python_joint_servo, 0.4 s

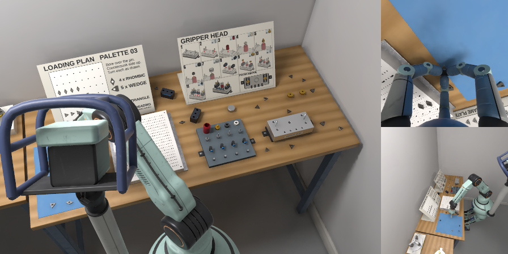R joints -30 33 107 -7 33 10, 402 245 25, 1 0 -100, 90 44 1, 11, tips 0 -14 132, 12 7 132, -11 6 132. Torso joints 283. Base. Camera -429 115 1409, 53 -17 -83, -31 -95 -1
arm.servo_j([-0.525, 0.573, 1.870, -0.117, 0.583, 0.167])
arm.gripper.move(0.011)
arm.move_thumb(0.000, -0.014, 0.132)
arm.move_index(0.012, 0.007, 0.132)
arm.move_middle(-0.011, 0.006, 0.132)
torso.move(0.283)
base.move(0.000, 0.000, 0.000)

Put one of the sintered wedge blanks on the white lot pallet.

arm.servo_j([-0.388, 0.499, 1.918, -0.088, 0.599, 0.671])
arm.gripper.move(0.000)
arm.move_thumb(0.000, -0.010, 0.130)
arm.move_index(0.007, 0.004, 0.129)
arm.move_middle(-0.006, 0.004, 0.129)
